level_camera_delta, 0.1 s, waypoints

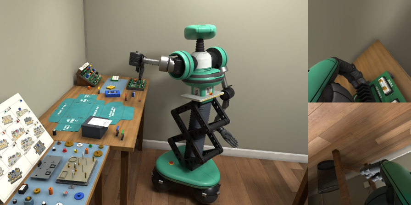R 742 1095 1723, 39 1 -92, 61 75 26, 96, tips 15 -12 123, 21 106 124, 4 106 125, -13 107 122, -28 104 102. L -76 679 2080, -15 99 1, -4 0 -100, 32, tips 15 -23 125, 24 -69 125, 7 -70 125, -10 -43 56, -22 -41 51. Base. Camera 1546, 3 41 91, 100 -7 0

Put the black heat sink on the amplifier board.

R500500500t500500500i500500500m500500500r500500500l500500500 L501506500500501500486t501488498i499504499m499505499r500500500l500500500 B500500499
